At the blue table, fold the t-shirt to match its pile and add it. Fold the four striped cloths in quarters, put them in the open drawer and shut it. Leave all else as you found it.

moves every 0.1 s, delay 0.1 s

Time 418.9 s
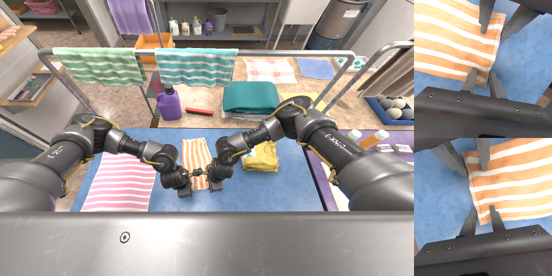C558 R503686302479598499481497598029e567585324 L482686299520598508520504402022e413594316 E500558

hold
R501503499500500500497
hold
L500502499
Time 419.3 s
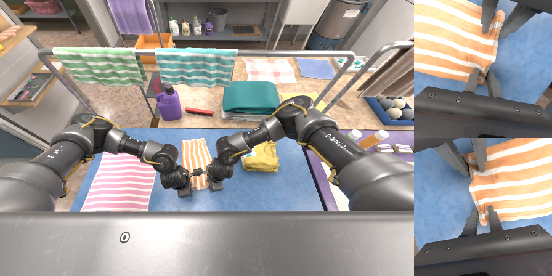C558 R503686302479598499480496598023e567585324 L482686299520598507520503402021e413594316 E500558

hold
L500503500
hold
R500503500499500500496 L500503500500500500497
hold
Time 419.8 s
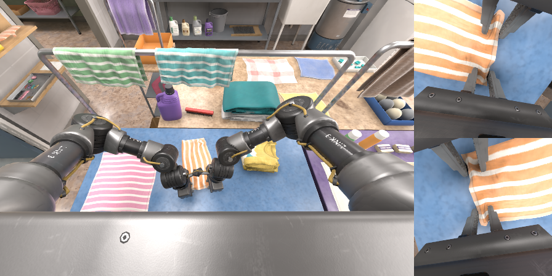C558 R503686303479598500480496598023e568585324 L482686298520598507520503402025e414594316 E500558

hold
L500502500499500500497
R501503499
L500503500
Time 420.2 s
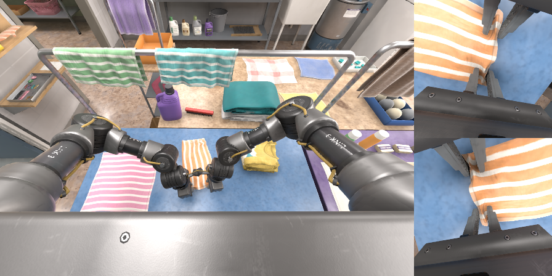C558 R503686303479598499481497598019e568585324 L482686299519598507520503402019e414594316 E500558

R501503499499500500496 L500503499500500500497
hold
L500503499500500500497
R501503499500500499497
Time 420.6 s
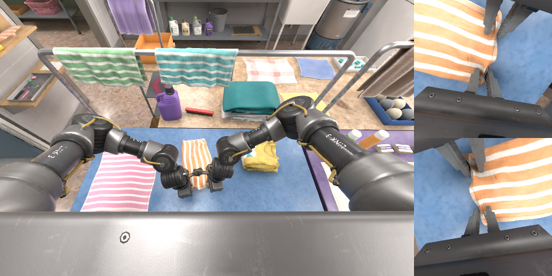C558 R503686302478598499481497598015e568585324 L482686299519598508520504402014e414594316 E500558

hold
hold
R500503500499500500497 L500502499499500500497
hold
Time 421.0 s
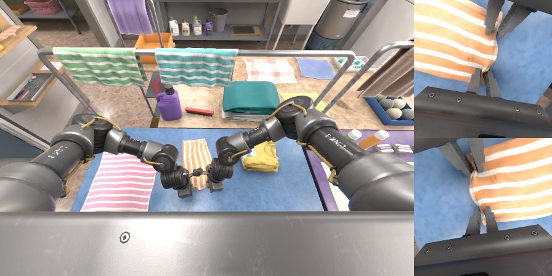C558 R503686302479598499481496598010e567585324 L482686299520598508520504402012e414594316 E500558

L500503500499500500497
hold
R501503499500500500497 L499503500500500500497
R501503499500500500506
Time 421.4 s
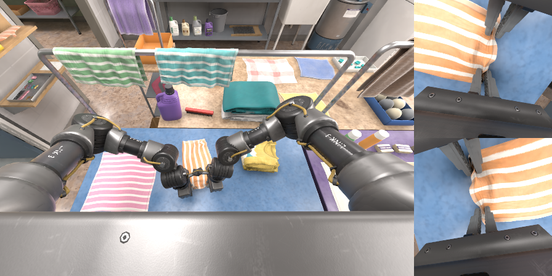C558 R503686303479598499480497598005e567585324 L482686299520598507520503402005e414594316 E500558

R501503500499500500497
hold
hold
hold
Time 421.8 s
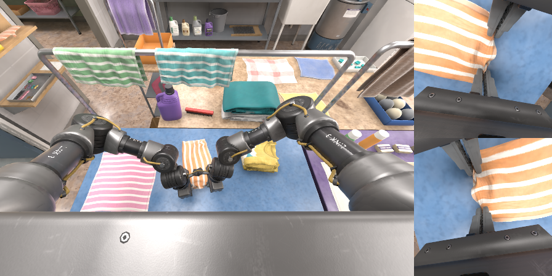C558 R503686302479598498480497598003e568585324 L482686299520598507520503402005e413594316 E500558

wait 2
R500504501500500499506
hold
R501503501
hold
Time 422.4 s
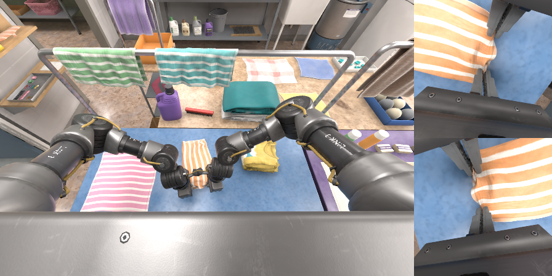C558 R503686302479598498480497598003e567585324 L482686299520598507520503402005e413594316 E500558

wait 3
R501496502500501500500 L499496502499500500500
R501489504 L499488504
R500484506500501500500 L499483506499501499500
R501481506499501500500 L499481506
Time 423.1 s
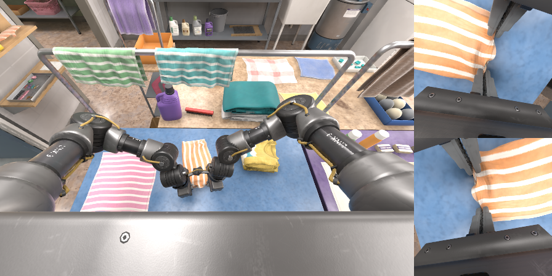C558 R503684303479598499481497598003e568584324 L482684299520598507520503402004e413593316 E500558

R500479505499502500500 L499479507499502499497
R501477506 L500477508499502499500
R501476507499501499500 L500475508499502499500
R500473508499502500500e500476508 L500474508499502499507e497477510
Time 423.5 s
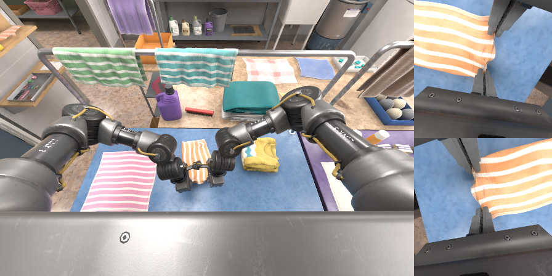C558 R503675305479598498483498599003e569578327 L482675302522598505518501402002e411586319 E500558

R500472507499502500500 L500472508499502499500e498476510
R500471507 L500470508e497474511
R501470507 L500469508500501499500e499474509
R501467508 L501468509e500472509
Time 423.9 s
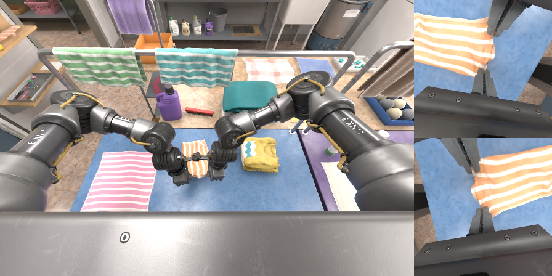C558 R503664308479598498485499599003e570568329 L482664305523597503515500401003e411577323 E500558

R501467509 L501468509
R501467508 L501467508
R501467508 L501467508
R502466508 L501467508
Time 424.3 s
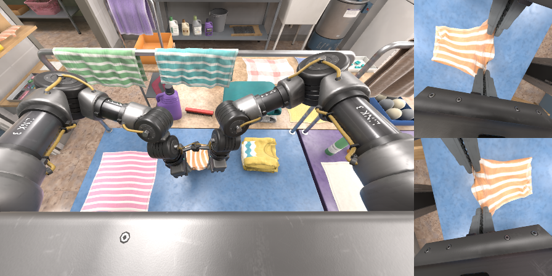C558 R504650312479598498485499599003e571557332 L482650309524597504515500401003e410565327 E500558

R502467507 L501467508
R502467507 L501467508
R501468507 L501468507
R501469507e503471499 L502469507
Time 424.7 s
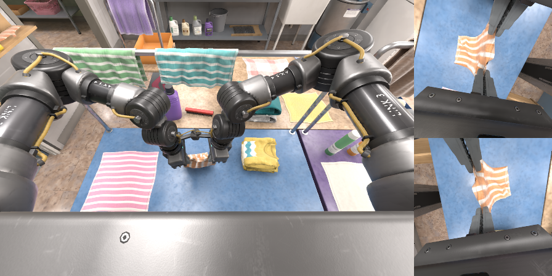C558 R504636315479598498485499599003e573546332 L483636312524597504515500401003e410553329 E500558

R502470506 L502470507
R502471506 L502471506e500471500
R502472505 L502472505
R502474505 L502474505
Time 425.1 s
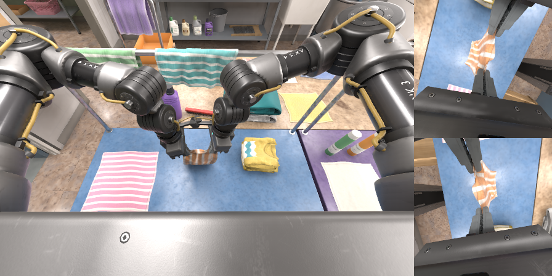C558 R505624317479598498485499599003e576535332 L483624315524597504515500401003e411542329 E500558

R502476504 L501477505
R501479504 L501479505
R501481504 L501481504
R501484503 L501483503
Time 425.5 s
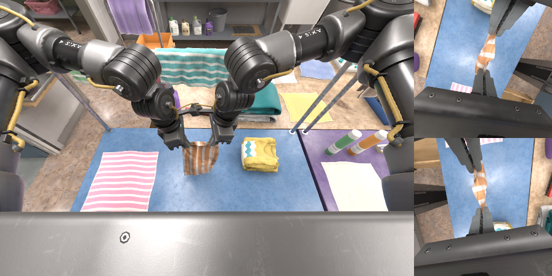C558 R506614319479598498485499599003e577527330 L484614317524597503515500401003e410533328 E500558

R501490502 L501490502
hold
L500500500
hold
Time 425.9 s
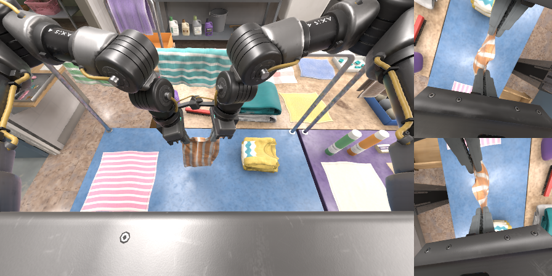C558 R506609320479598497485499599003e579524330 L484609318524597503515500401003e410529328 E500558

hold
hold
hold
hold
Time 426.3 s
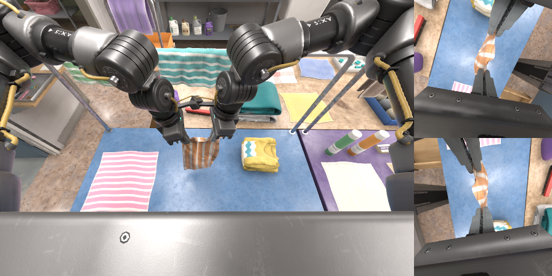C558 R506609320479598497485499599003e579524330 L484609318524597503515500401003e410529328 E500558

hold
hold
hold
hold
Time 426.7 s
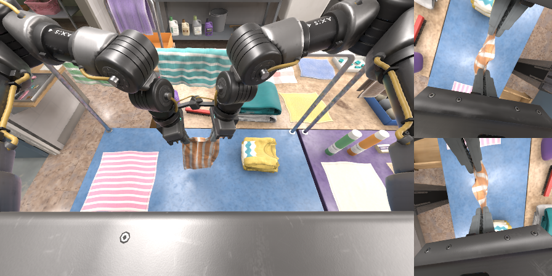C558 R506609320479598497485499599003e579524330 L484609318524597503515500401003e410529328 E500558

hold
hold
hold
hold
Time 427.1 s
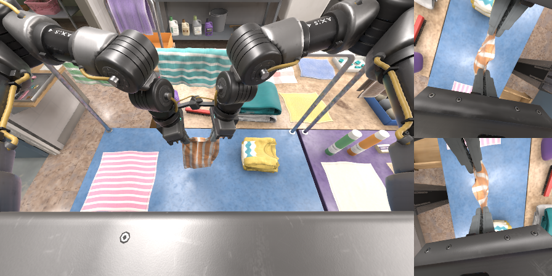C558 R506609320479598497485499599003e579524330 L484609318524597503515500401003e410529328 E500558

hold
hold
hold
hold
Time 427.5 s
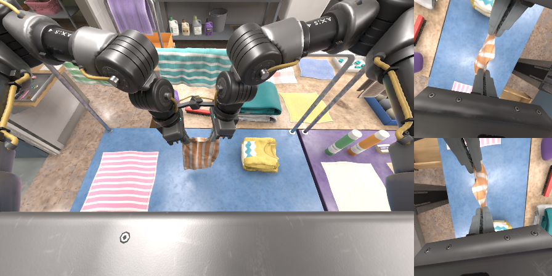C558 R506609320479598497485499599003e579524330 L484609318524597503515500401003e410529328 E500558

hold
hold
hold
B500500501
B500500505
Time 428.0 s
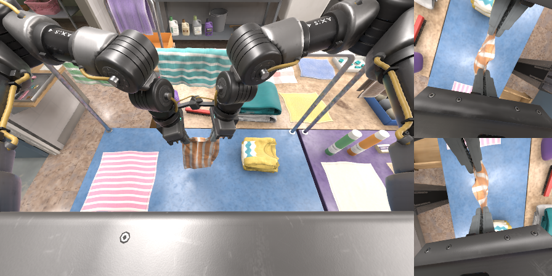C558 R506609320479598497485499599003e579524330 L484609318524597503515500401003e410529328 E500558

B500500511
B500500518
B500500526
B500500533
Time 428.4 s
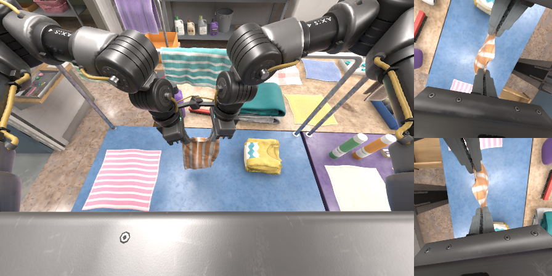C558 R506609320479598497485499599003e579524329 L484609318524597503515500401003e410529329 E500558

R498500499 B500500539
L498500499 B500500545
B500500551
B500500557
